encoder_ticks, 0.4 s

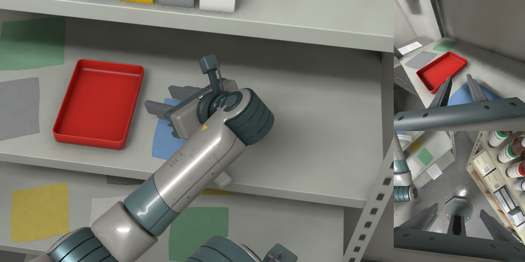R joints 115 12 -85 109 -64 91 -82, 441 43 271, 0 0 -100, 0 -100 0, 128. L joints 53 13 -5 63 -45 -107 70, 731 559 70, -6 81 -58, 100 7 0, 46. Torso joints 793. Camera 305 -107 997, 37 49 -79, 80 -59 1
3357,2182,1078,3287,1323,3084,1120,128,2653,2196,1988,2769,1536,836,2842,46,793

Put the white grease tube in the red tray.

3358,2181,1078,3286,1323,3084,1121,128,2637,2030,2064,2806,1353,830,2814,58,793
